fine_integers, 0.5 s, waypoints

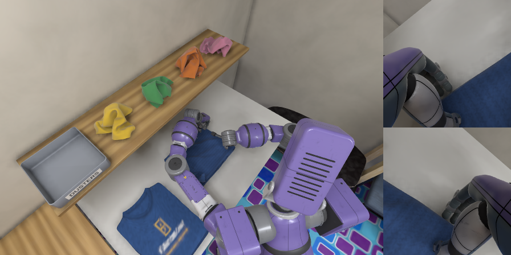R 527 -9 812, -5 7 -100, 63 -77 -9, 36, tips 16 21 124, 21 72 125, 4 73 125, -13 73 122. L 674 101 810, -5 7 -100, -60 80 8, 36, tips 15 -21 124, 21 -72 125, 4 -73 125, -12 -73 121. Base. Camera 39 341 1826, 54 -14 -83, -25 -97 0
52692,-946,81158,-28847,-10195,395,3619,1556,2125,12403,2085,7221,12502,383,7268,12525,-1251,7310,12162,67370,10102,81026,9843,-29529,-1251,3648,1511,-2112,12418,2073,-7246,12523,409,-7274,12477,-1193,-7266,12138,0,0,0

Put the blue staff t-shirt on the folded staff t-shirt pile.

52688,-924,80511,-28809,-10041,417,3611,1549,2050,12401,2071,7302,12517,380,7262,12528,-1250,7256,12149,67294,10236,80383,9970,-29482,-1249,3650,1499,-2080,12421,2076,-7240,12525,426,-7297,12466,-1208,-7332,12115,5,6,-2
